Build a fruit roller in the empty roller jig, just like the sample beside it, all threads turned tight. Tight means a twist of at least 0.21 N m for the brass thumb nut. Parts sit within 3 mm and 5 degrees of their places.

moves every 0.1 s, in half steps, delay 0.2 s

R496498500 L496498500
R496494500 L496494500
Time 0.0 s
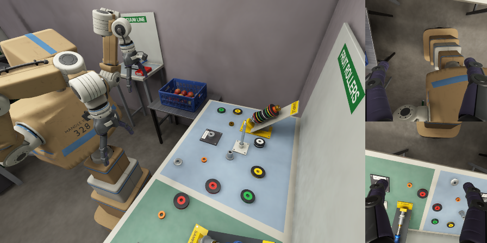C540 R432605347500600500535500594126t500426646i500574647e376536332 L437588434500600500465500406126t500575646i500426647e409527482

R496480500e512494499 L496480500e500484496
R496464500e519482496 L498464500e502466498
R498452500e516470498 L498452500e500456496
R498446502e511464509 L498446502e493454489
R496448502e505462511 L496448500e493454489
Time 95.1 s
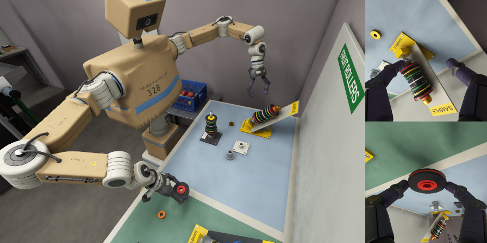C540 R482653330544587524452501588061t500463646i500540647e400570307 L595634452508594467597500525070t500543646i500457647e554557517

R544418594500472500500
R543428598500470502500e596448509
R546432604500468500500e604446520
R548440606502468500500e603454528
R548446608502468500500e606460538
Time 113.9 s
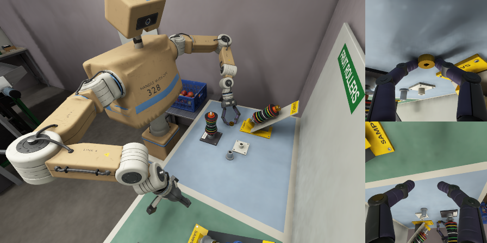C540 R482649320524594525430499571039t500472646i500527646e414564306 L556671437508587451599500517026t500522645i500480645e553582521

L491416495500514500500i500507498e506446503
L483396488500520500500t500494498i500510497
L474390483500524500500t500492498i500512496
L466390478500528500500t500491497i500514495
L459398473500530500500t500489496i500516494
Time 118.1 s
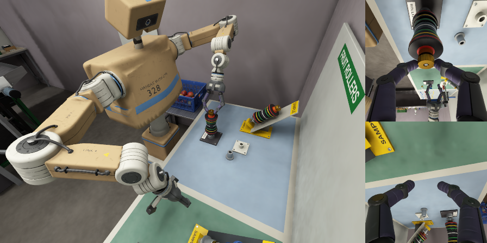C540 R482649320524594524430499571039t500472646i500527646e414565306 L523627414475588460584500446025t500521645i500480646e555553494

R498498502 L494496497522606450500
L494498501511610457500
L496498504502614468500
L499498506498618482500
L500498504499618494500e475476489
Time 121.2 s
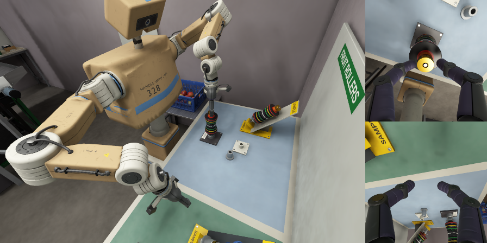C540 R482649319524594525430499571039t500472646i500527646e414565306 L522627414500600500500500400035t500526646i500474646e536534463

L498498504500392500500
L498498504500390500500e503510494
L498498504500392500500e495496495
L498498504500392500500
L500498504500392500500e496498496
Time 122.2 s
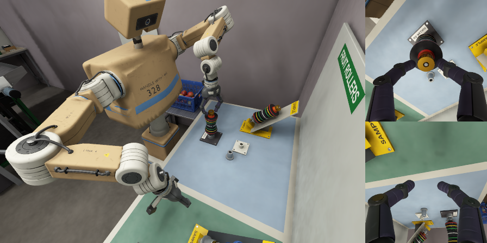C540 R482649319524594525430499571039t500472646i500527646e414565306 L522627414500600500589500545035t500526646i500474646e539539462

L498498504498394500500
L498498504500410500500
L500498504500428500500e498502498
L500498504500460500500
hold
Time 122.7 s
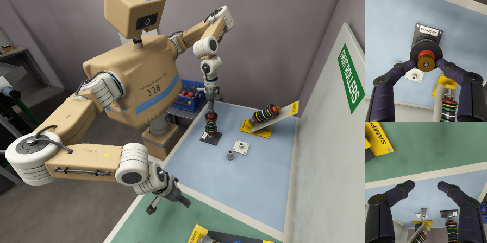C540 R482649320524594525430499571039t500472646i500527646e414564306 L522627414500600500514500599035t500526646i500474646e539540462

hold
hold
L500498502500502500500t500496500i500504500
L500498502500504500500
L498498504500506500500t500496500i500504500
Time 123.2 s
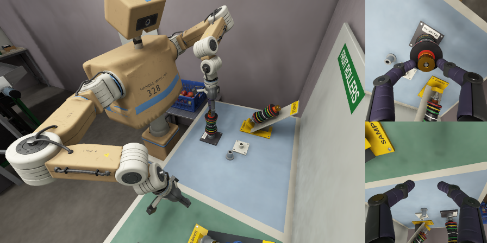C540 R482649319524594525430499571039t500472646i500527646e414565306 L522627414500600500496500600035t500526646i500474646e539539462

L498496504498510500500t500496500i500504500
L500496504498526500500t500501500i500504500
L500498504500548500500t500493498i500510497
L500498504500580500500t500485494i500521491e488484497
L498498502500604500500t500478491i500529486
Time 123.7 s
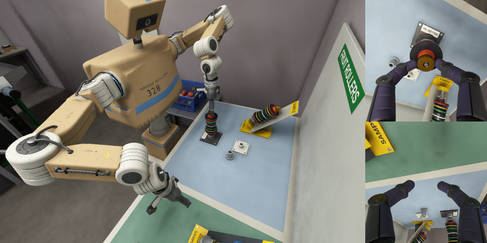C540 R482649319524594525430499571039t500472646i500527646e414565306 L522627414500600499507500600028t500522646i500478647e539538463

L498498504500614500500t500481492i500526488
L498496504500618500500t500480492i500528487
L500496504500620500500e482480496
L500498504500616500500
L500496504500618498500
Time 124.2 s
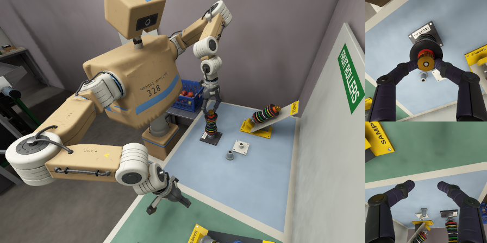C540 R482649319524594525430499571039t500472646i500527646e414565306 L522628414500600500589500545024t500520645i500480646e536534463

L500496504500616498500
L500498504500616500500e481480494
L500496504500616500500
L500496504500620500500
L500498502500620500500
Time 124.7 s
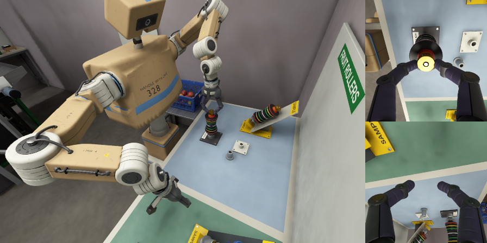C540 R482649319524594525430499571039t500472646i500527646e414565306 L522628414500600500581500442023t500520645i500480646e531529462

L500496502500618500500e479484493
L500496504500616500500
L500498504498618500500
L500498504498618500500e492496497
L500496502500616500500
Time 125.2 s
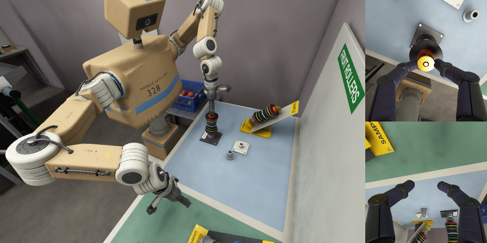C540 R482649319524594525430499571039t500472646i500527646e414565306 L522628414500600500484500401023t500520645i500480646e526524461

L500496502500618500500e498502496
L498498502500618500500e504504498
L498498504500616500500e502504498
L498496504500618500500e498502498
L500496502500614500500e498502496
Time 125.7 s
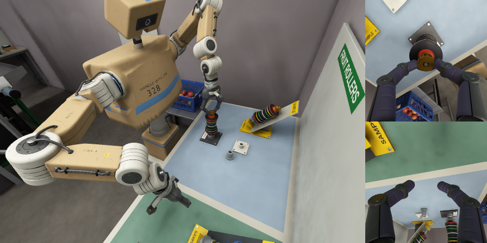C540 R482649319524594525430499571039t500472646i500527646e414565306 L522628414500600500405500468023t500520645i500480646e525523461

L500498502500590500500
L500498504500562500500
L500496504500534500500t500483493i500525489
Lt500490496i500516494
Lt500492497i500512496
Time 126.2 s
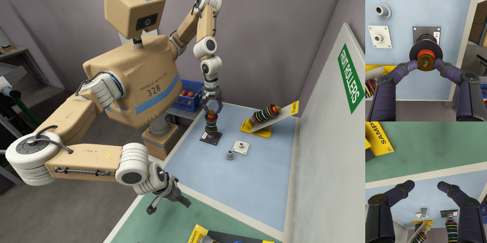C540 R482649319524594525430499571039t500472646i500527646e414565306 L523628414500600500412500547023t500520645i500480646e524522461

hold
Lt500494498i500509497
L498498504500498500500t500498499i500503499
L498498504500492500500t500501500i500499500
L498498504498470500500t500503500i500497500
L500498502498446500500t500503500
L500498502500418500500
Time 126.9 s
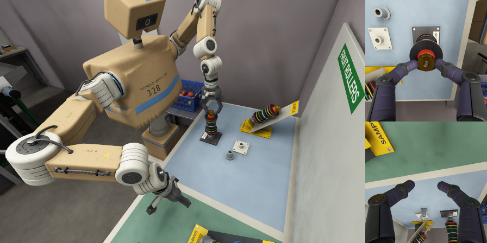C540 R482649319524594525430499571039t500472646i500527646e414565306 L522628414500600500412500547027t500522645i500479646e524522461

L500498504500396500500i500498500
L498498504500388500500t500501500
L498496504500386500500i500498501
L500496504500386500500t500501501
L500498504500384500500e512516499
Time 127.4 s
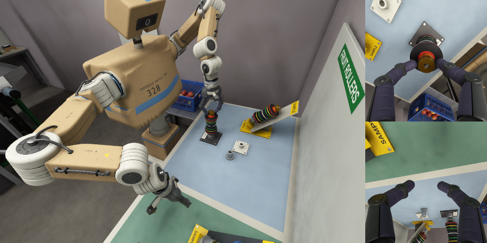C540 R482649319524594525430499571039t500472646i500527646e414565306 L523628414500600500404500471033t500525645i500476646e528526462

L500498504500386500500
L498498502500384500500
L498498502500384498500
L498498504500384498500
L500498504500384500500
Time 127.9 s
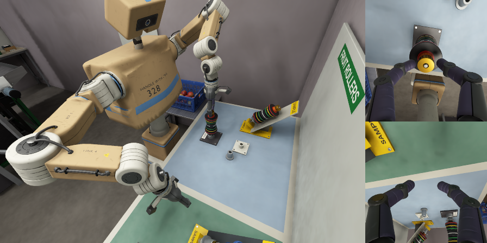C540 R482649319524594525430499571039t500472646i500527646e414565306 L523628414500600500479500402035t500526646i500474647e533530462

L500498504498388500500e512516499
L498498504500388500500
L498498504500388500500
L500500504500386500500
L500498504500384500500
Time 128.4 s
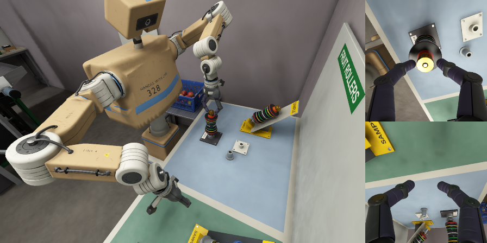C540 R482649320524594525430499571039t500472646i500527646e414565306 L522628414500600500576500435035t500526646i500474647e537535462

L500498504500384500500e502508496
L498498504500386500500e496496498
L498498502500388500500
L500498502500384500500e498498498
L500498504498384500500
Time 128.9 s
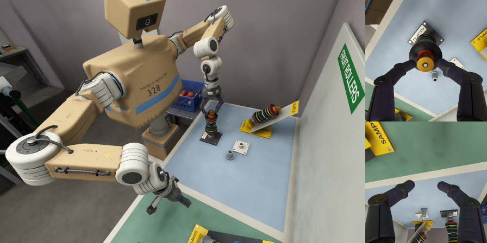C540 R482649319524594525430499571039t500472646i500527646e414565306 L522628414500600500594500535035t500526646i500474647e539539462

L498496504498388500500e498500498
L498498504500404500500e496498498
L500498504500426500500
L500498504500458500500
hold
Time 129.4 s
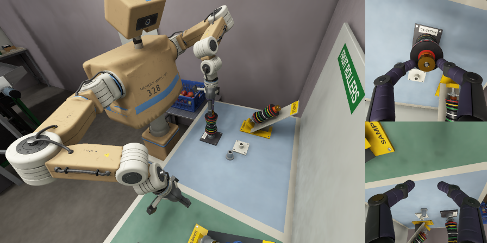C540 R482649320524594525430499571039t500472646i500527646e414565306 L522628414500600500520500598035t500526646i500474647e539538462

hold
L498498504500504500500t500494500i500506500
L498498504500506500500
L500496502498506500500t500494500i500506500
L500496502498508500500t500499499i500502499
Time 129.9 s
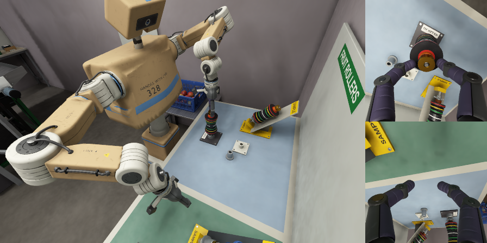C540 R482649319524594525430499571039t500472646i500527646e414565306 L523628414500600500502500600035t500526646i500475647e539539462

L500498504500526500500t500491497i500514495
L498498504500550500500t500483493i500525489
L498498502500578500500t500477491i500532485e488484497
L498496504500602500500t500478490
L500496504500614500500
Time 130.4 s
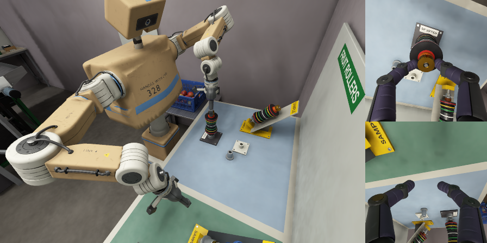C540 R482649319524594525430499571039t500472646i500527646e414565306 L522628414500600500524500597025t500521646i500480646e539539462

L500496504500616500500
L500496502500616500500t500479491e482478496
L498496502500616500500
L498496504500616498500
L500496504498618500500
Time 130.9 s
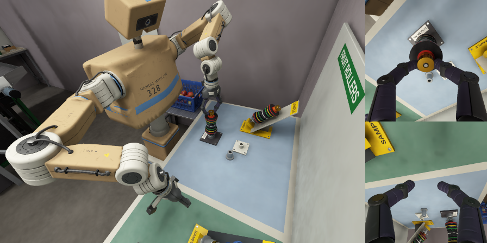C540 R482649319524594525430499571039t500472646i500527646e414565306 L522628414500600500596500529024t500520646i500480646e535533462

L500496504500618500500e482480496
L500496504500616500500
L498496502500616500500
L500496502498618500500
L500496504498616500500e476482495
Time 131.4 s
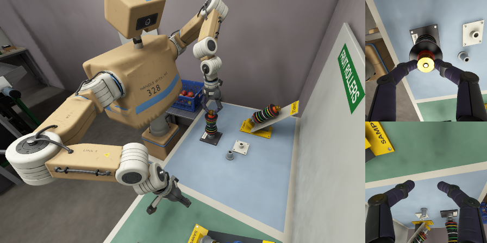C540 R482649319524594525430499571039t500472646i500527646e414564306 L522628414500600500570500429024t500520646i500480646e531528462

L500496504500618498500
L500496504500618498500
L500496502500618500500e492496497
L500496502500618500500
L500496502500616500500e502502498
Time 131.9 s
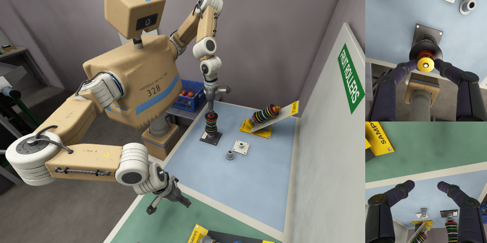C540 R482649319524594525430499571039t500472646i500527646e414565306 L522628414501600500469500405024t500520646i500480646e525523461

L500496504500616500500e506504499
L500496504500616502500e504504500
L500496504500616500500
L500496502500614500500
L498496502500594500500
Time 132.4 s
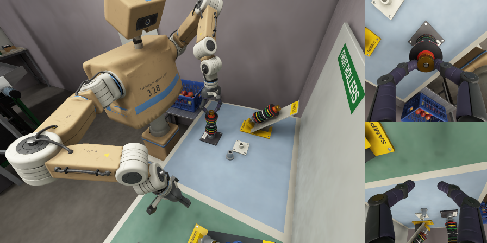C540 R482649319524594525430499571039t500472646i500527646e414565306 L522628414500600500404500473024t500520646i500480646e525523461

L498496502500566500500
L500496504500534500500
L500496504
hold
L500496502498500500500
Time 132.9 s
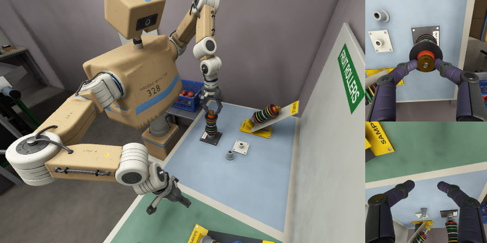C540 R482649319524594525430499571039t500472646i500527646e414565306 L522628414500600500416500554024t500520646i500480646e522521460

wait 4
L498496504
hold
hold
L500494502500498500500t500484494i500524490
L500494502500492500500t500494498i500509497
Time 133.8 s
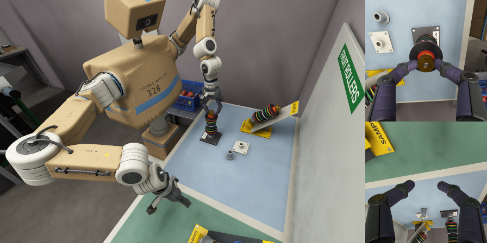C540 R482649319524594525430499571039t500472646i500527646e414565306 L522628414500600500416500554024t500520646i500480646e522521460

L500496504500470500500t500501500i500499500
L498496504500446500500t500503500i500497500
L498496504500418500500t500504500i500496500
L498498504500396500500
L500498504498386500500e518514500
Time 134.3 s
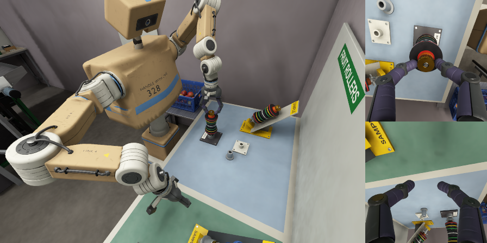C540 R482649319524594525430499571039t500472646i500527646e414565306 L522628414500600500404500527029t500523646i500477647e523522460

L500498504498386500500t500501500
L500498504500384500500t500501500i500499500
L498498504500384500500t500501500
L498498502500384500500t500501500
L498498502500384500500
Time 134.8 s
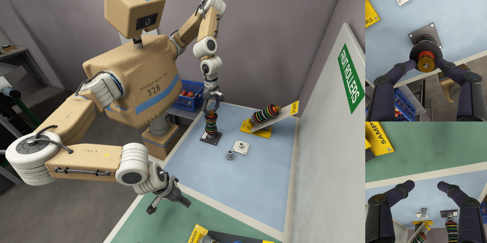C540 R482649320524594525430499571039t500472646i500527646e414564306 L522628414500600500429500430035t500526646i500475647e529526462

L500498504500386500500e512516499
L500498504500386500500
L500498504500384500500
L500498504500384500500
L500498504500386500500
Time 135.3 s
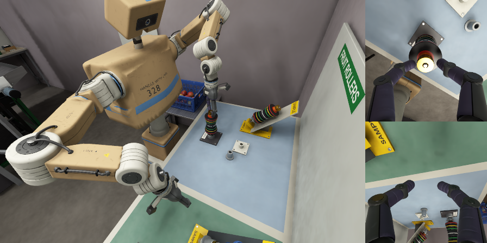C540 R482649319524594525430499571039t500472646i500527646e414565306 L522628414500600500528500404036t500526646i500474647e533531462

L498498504500384500500e508516497
L498498504500386500500
L498498504500384500500
L500498504500388500500
L500498504500384500500
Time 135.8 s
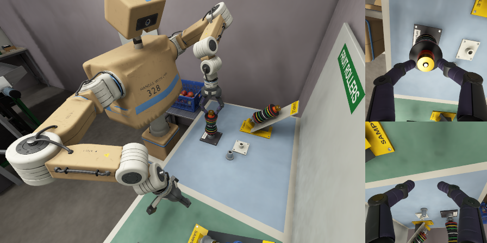C540 R482649319524594525430499571039t500472646i500527646e414565306 L522628414500600500598500479036t500526646i500474647e537536463

L500498502500384500500e498504496
L498498502500384500500
L498496504500384500500e496498496
L500498504500388500500e496496498
L500498504498406500500
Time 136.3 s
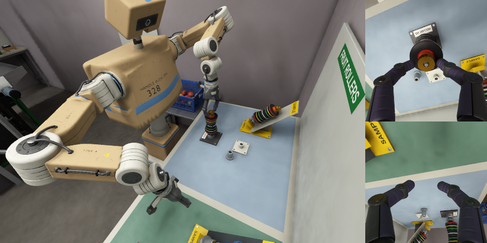C540 R482649319524594525430499571039t500472646i500527646e414565306 L522628414500600500564500577036t500526646i500474647e539539462

L498498504498426500500
L498498504500458500500
hold
hold
hold
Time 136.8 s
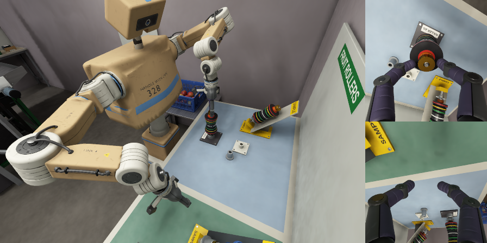C540 R482649319524594525430499571039t500472646i500527646e414565306 L522628414500600500504500600036t500526646i500474647e539540462

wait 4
L500498504500502500500t500495500i500505500
L500498504500504500500
L500498504500506500500t500495500i500505500
L498498504500510500500t500495500i500505500
L498498504500526500500t500495499i500507498
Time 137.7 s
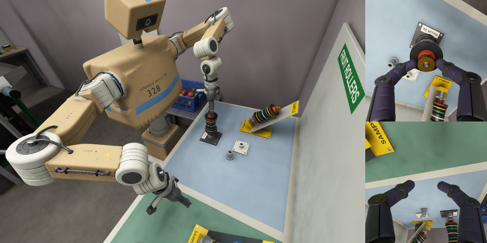C540 R482649319524594525430499571039t500472646i500527646e414565306 L522628414500600500506500600029t500523646i500477647e539540462

L500498504500548500500t500488495i500519492
L500498504500580500500t500481491i500530486e490482499
L500498502498604500500t500479490i500531485
L500498502498614500500t500479491
L500496502500616500500
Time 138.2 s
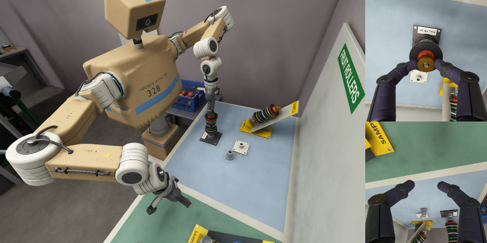C540 R482649319524594525430499571039t500472646i500527646e414565306 L522628414500600500543500590024t500520646i500480646e538538462

L498496504500618500500i500531486e483480494
L498496504500618500500
L498496504500618500500
L500496504500618500500
L500496502500616500500e480480496
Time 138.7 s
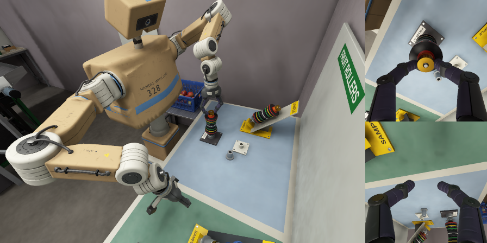C540 R482649319524594525430499571039t500472646i500527646e414565306 L522628414500600500600500505024t500520645i500480646e535533462

L500498502498618498500
L500496504498618498500
L500496504500616500500
L500498504500616500500e479482492
L500496502500618500500
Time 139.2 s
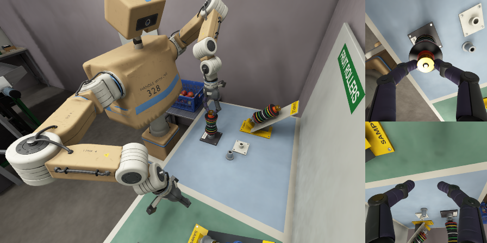C540 R482649319524594525430499571039t500472646i500527646e414565306 L522628414500600500550500413024t500520645i500480646e531528462

L500496504500618500500
L500496504500618500500
L500496504500618500500e492496497
L500498502498618500500
L500498502498618500500e500502498
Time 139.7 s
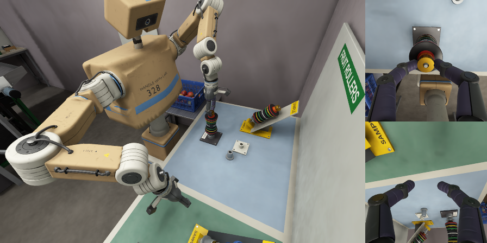C540 R482649319524594525430499571039t500472646i500527646e414564306 L522628414500600500447500415024t500520645i500480646e525524461

L500496504500618500500e504506498
L500496502500618500500
L500498502500610500500
L498496504500592500500
L498496504500564500500
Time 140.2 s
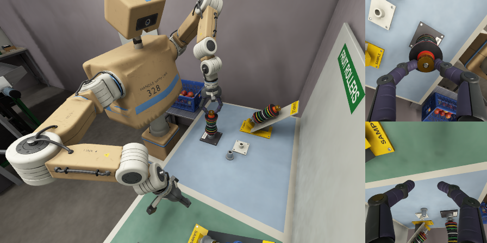C540 R482649319524594525430499571039t500472646i500527646e414565306 L522628414500600500400500509024t500520645i500480646e525523461

L498498502500534500500
hold
L500496504
hold
Lt500484494i500524490
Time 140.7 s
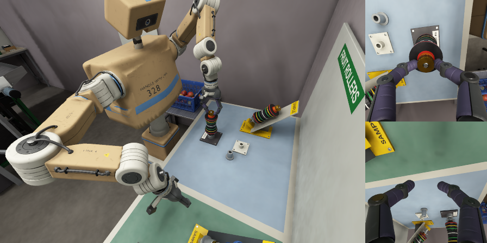C540 R482649319524594525430499571039t500472646i500527646e414565306 L522628414500600500418500557024t500520645i500480646e522522460

L500496502500498500500t500495498i500509497
L500496502500492500500t500501500i500499500
L498498504500470500500t500503500i500497500
L498498504498444500500t500503500i500496500
L500498504498418500500
L500498504500398500500i500498500
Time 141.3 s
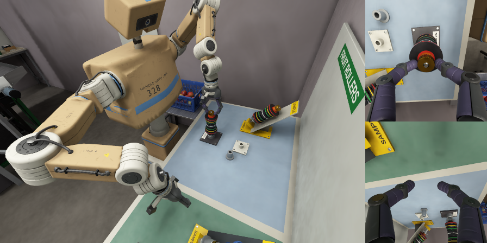C540 R482649319524594525430499571039t500472646i500527646e414565306 L522628414500600500412500548028t500522646i500478646e523522460

L500498502500388500500t500502500i500498500
L498498504500384500500
L498498504500384500500
L500498504500386500500
L500498504500386500500
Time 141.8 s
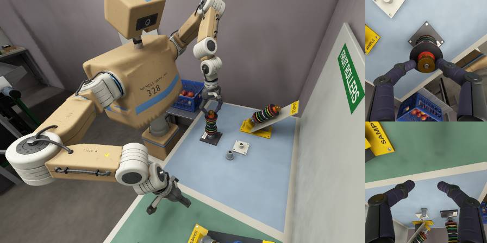C540 R482649319524594525430499571039t500472646i500527646e414565306 L522628414500600500409500458035t500526646i500474646e528526461

L500498504500386500500
L498498504500386500500e510516497
L498498504500386500500
L500498504500386500500
L500498502500384500500
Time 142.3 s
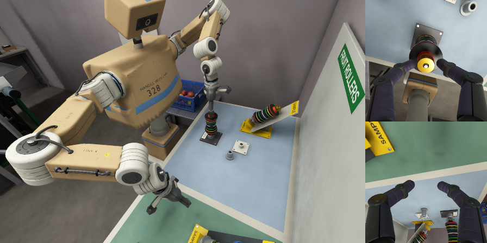C540 R482649319524594525430499571039t500472646i500527646e414565306 L522628414500600500493500400036t500526646i500474646e533531462

L498498502500384500500
L498498504500386498500e507516495
L500498504500384500500
L500498504500384500500
L500498504500386500500
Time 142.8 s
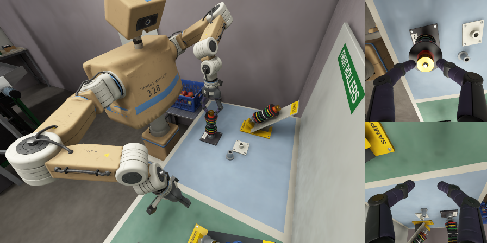C540 R482649319524594525430499571039t500472646i500527646e414565306 L522628414500600500584500445036t500526646i500474646e537536462

L498498504500384500500e500506496
L498498504500384500500e496498496
L498496504500384500500
L500498502498386500500e498500498
L500498502498388500500
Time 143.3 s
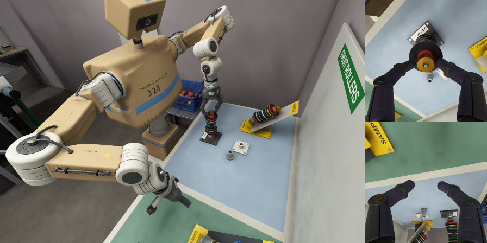C540 R482649319524594525430499571039t500472646i500527646e414565306 L522628414500600500592500539036t500526646i500474646e539539462

L498496504500406500500e500504496
L498498504500428500500e496494498
L500500504500460500500
hold
L500496504500498500500
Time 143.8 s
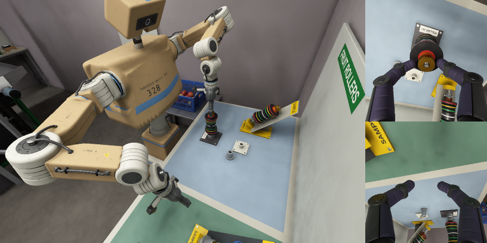C540 R482649319524594525430499571039t500472646i500527646e414564306 L522628414500600500515500599036t500526646i500474646e539539462

hold
Lt500496500i500505500
L498498504500502500500
L498498504500504500500t500496500
L500498504498506500500t500496500i500505500
